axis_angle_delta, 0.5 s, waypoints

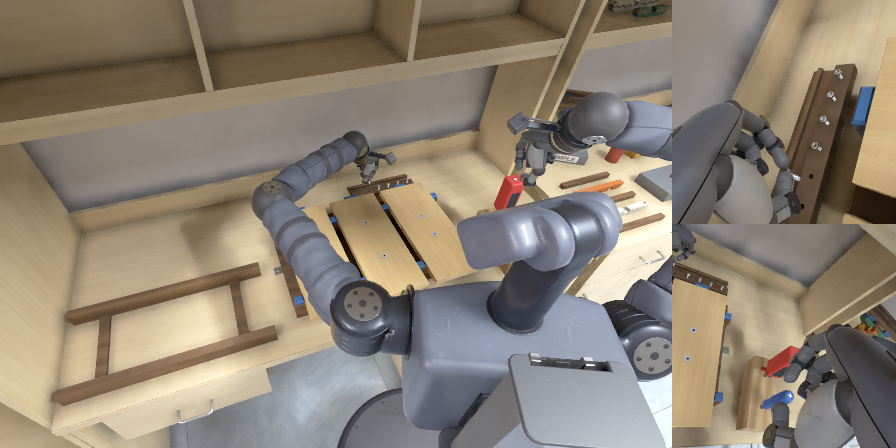R 361 -81 1135, 0 0 -100, 100 0 0, 10, tips 18 29 106, 18 65 108, 6 43 74, -10 40 66, -22 39 59. L 686 212 836, 1 0 -100, -93 36 -1, 0, tips 17 -35 106, 19 -54 109, 7 -44 68, -10 -41 61, -22 -40 55. Base. Camera -271 243 1624, 69 5 -72, 8 -100 1

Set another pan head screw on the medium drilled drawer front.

right position: -0.1 0.0 0.0; rotation: -0.12 -0.95 -0.29 0.1; gripper: 1.0; thumb: 0.0 0.0 0.0; index: 0.0 0.0 0.0; middle: 0.0 0.0 0.0; ring: 0.0 0.0 0.0; little: 0.1 0.0 0.0
left position: -10.5 3.2 5.2; rotation: 0.00 0.03 -1.00 13.2; gripper: 0.0; thumb: 0.0 -0.4 -0.2; index: 0.0 0.3 -0.2; middle: 0.0 0.0 0.1; ring: 0.0 0.0 0.0; little: 0.0 0.0 0.1
